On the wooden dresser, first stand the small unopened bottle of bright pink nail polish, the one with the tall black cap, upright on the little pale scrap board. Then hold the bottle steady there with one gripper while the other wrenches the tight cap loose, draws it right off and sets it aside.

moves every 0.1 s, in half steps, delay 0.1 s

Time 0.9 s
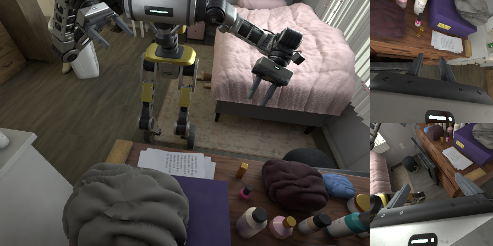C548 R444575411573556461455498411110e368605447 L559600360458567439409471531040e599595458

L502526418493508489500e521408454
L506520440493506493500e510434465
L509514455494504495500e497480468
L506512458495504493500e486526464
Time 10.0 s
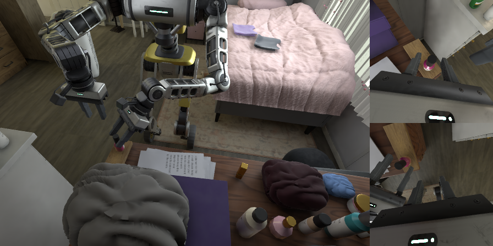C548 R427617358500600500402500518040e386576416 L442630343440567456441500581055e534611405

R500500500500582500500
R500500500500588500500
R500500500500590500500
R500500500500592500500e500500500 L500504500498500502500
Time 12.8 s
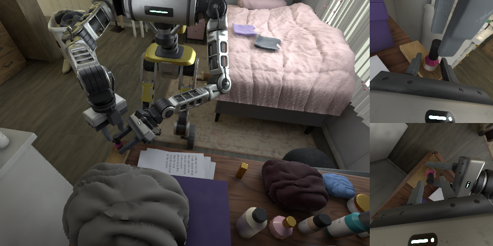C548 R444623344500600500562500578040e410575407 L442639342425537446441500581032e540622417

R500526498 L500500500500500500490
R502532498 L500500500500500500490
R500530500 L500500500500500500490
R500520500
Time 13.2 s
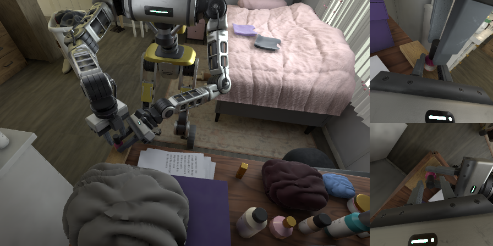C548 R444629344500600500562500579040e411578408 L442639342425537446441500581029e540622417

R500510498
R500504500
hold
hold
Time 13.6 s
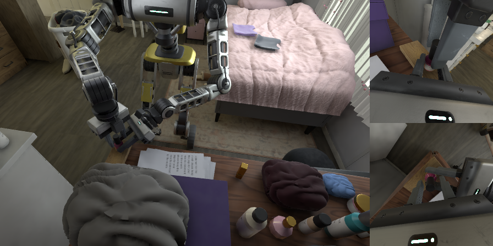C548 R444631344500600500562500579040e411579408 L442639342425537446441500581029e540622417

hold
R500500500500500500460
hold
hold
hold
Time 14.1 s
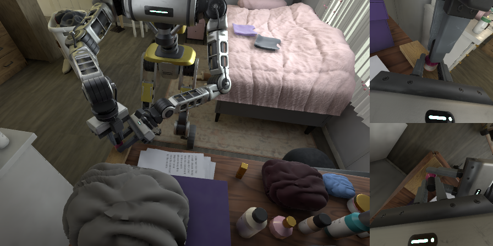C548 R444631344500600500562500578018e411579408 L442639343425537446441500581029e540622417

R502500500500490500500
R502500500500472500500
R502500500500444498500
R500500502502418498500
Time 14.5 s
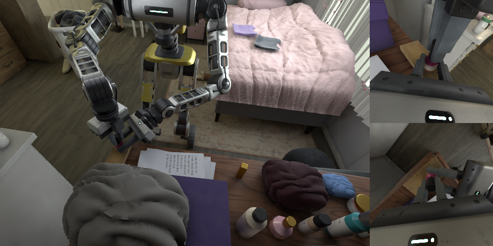C548 R444631344500600500554501584018e411579408 L442639342425537445441500581029e540622417

R500500500502402500500
R502500500500398500500
R502500500500398498500
R500500500500398498500
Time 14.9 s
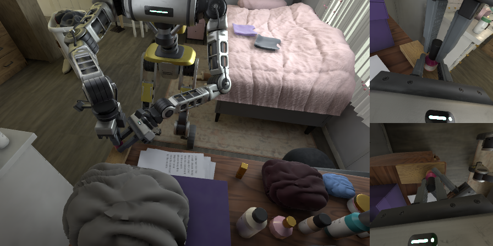C548 R444631344499600500488500599018e411577408 L442639342425538446441499581029e540622417

R500502500500398498500
R500502500502398500500
R502502500502398500500
R502502500500398498500
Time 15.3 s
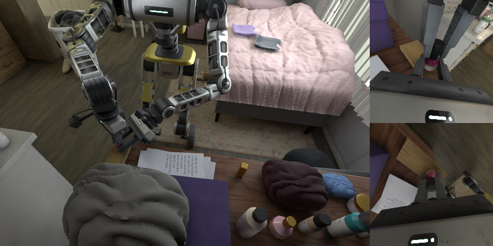C548 R444631344500600500422500562018e410576407 L442639342425538446441499581029e540622417

R500502500500398498500
R500502500502398500500
R502502500502398500500
R502502500502398498500
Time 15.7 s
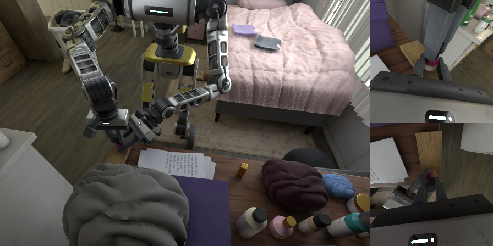C548 R444631344500600500401500489018e410575407 L442639342425538446441499581029e540622417

R502504500502398498500
R502504500500398500500
R502504500500398500500
R502504500502398498500
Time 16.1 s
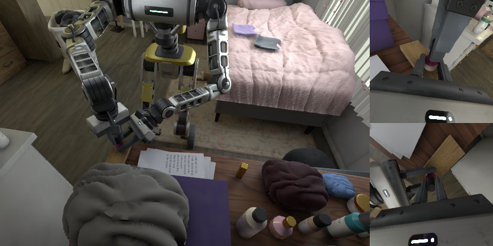C548 R444631344500600499436499423018e410574407 L442639342425537446441499581029e540622417

R502504500502398500500
R502504500500398500500
R502504500502398500500
R502504500502398500500
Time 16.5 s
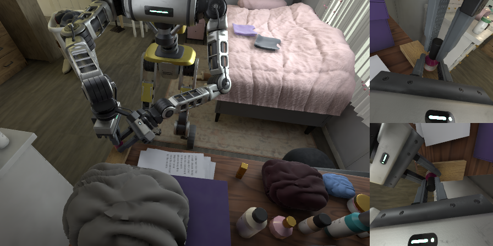C548 R444631344500600499509499400018e409574407 L442639342425537445441499581029e540622417

R502506500500398500500
R502506502500398500500
R502506502502398500500
R502506500502398500500
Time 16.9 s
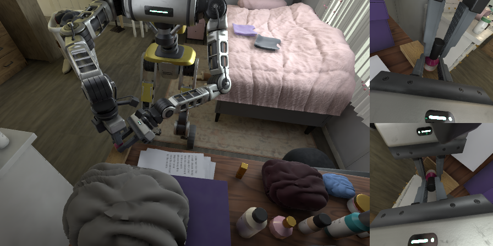C548 R444631344500600499576500435018e409573407 L442639342425537445441500581029e540622417

R500506500502408500500
R500506502500426500500
R500504502500452500500
R500498502502480500500
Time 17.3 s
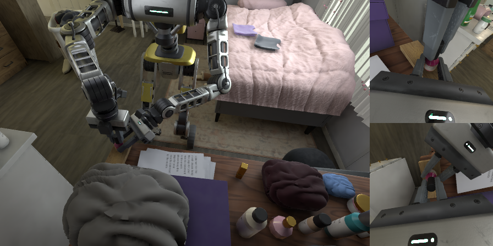C548 R444631344500600499600500497018e409572407 L442639342425538446441500581029e540622417

R500492500
R502488500500500500500
R502490500
R500494500
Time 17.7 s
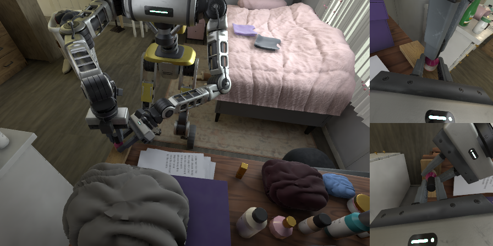C548 R444629344500600500600500507018e410572407 L442639342425537446441500581029e540622417

hold
hold
hold
R498492498
R499484494
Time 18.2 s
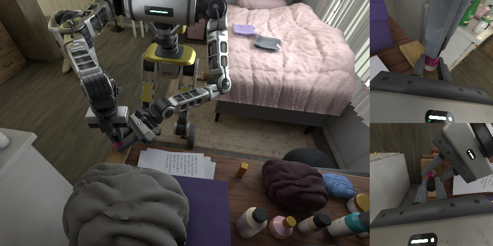C548 R444628344500600500600500506018e409571407 L442639342425537446441500581029e540622417

R498484484494506497500
R497490472488512497500
R492498457482518496500
R491506449478520496500
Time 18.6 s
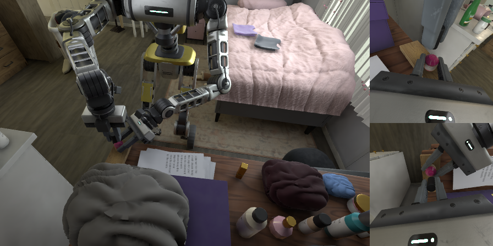C548 R443626340501600496600499502018e410570407 L442639342425537446441500581029e540622417

R491516451478520496500
R492524459482518496500
R495540471490510497500
R498550482
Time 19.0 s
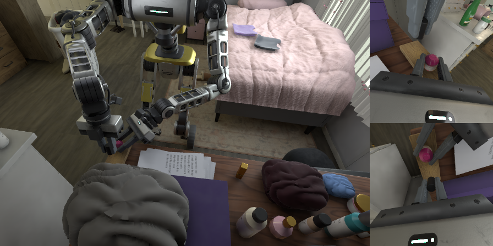C548 R442629330502598481599495487018e412571407 L442639342425537446441500581029e540622417

R501544490
R500534496
R500524500
R502518502
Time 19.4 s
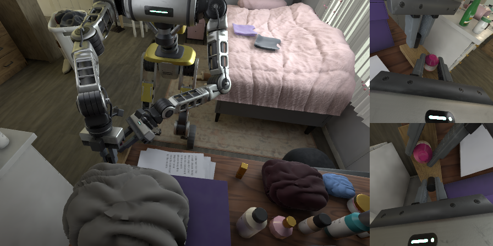C548 R441638327503598479599494486018e418576407 L442639342425537446441500581029e540622417

R500510500
hold
hold
hold
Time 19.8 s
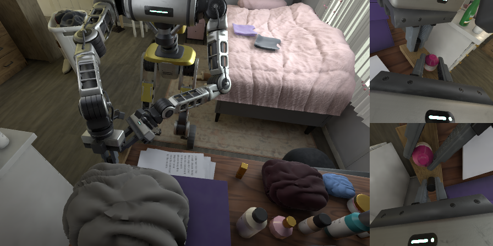C548 R441640327503598479599494486018e418577407 L442639342425537446441500581029e540622417

R500502500500500500516 L500500500500500500525
hold
hold
hold
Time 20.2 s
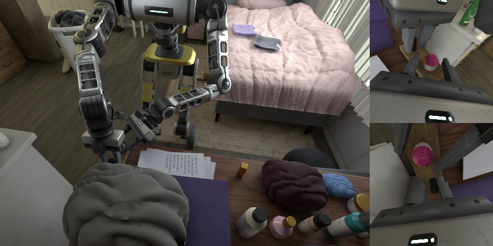C548 R441641327503598480599494486034e418577407 L442639342425537446441500581054e540622417

R500492502 L504498502
R500484504 L509496507
R497466506 L520490516
R499448510 L534482524
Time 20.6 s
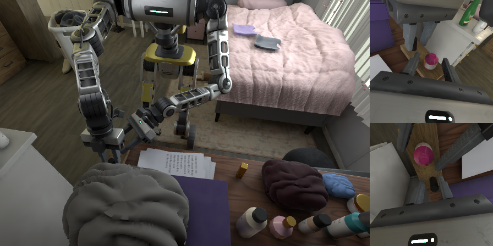C548 R441638328503598480599494486034e416577407 L443638344425538446441500581054e541622417

R498436518498504500500 L543474531
R496430524494510497500e435476509 L547472535
R493432529490516497500e433480511 L547468533
R495438532488520497500 L545466533
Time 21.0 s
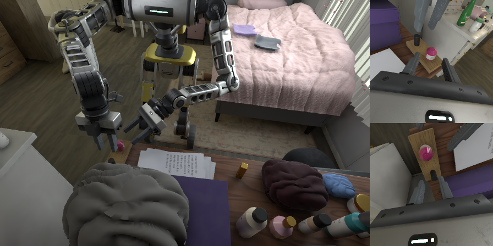C548 R440624332502597476598493481034e405571408 L453632351425537445441500581054e550623422

R497452528490518499500 L537470528
R498468520494512499500 L524480519
R499484510498506498500 L513492509
hold
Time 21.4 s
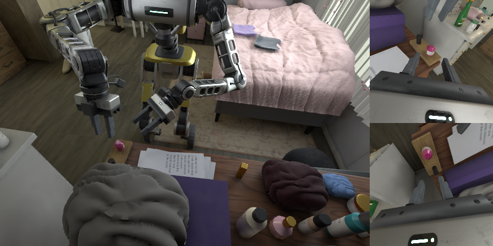C548 R440614338500595469595490471034e395567410 L460627356425538445441500581054e559623425

R500500500500500500500
L500500500
hold
hold
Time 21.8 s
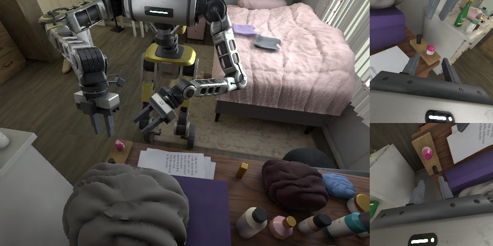C548 R440614338501595469595490470034e394567411 L460627356425537446441500581054e559623426

hold
hold
hold
hold
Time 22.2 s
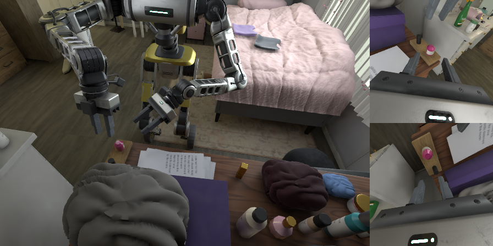C548 R440614338501595469595490470034e394567411 L460627356425537446441500581054e559623426

done
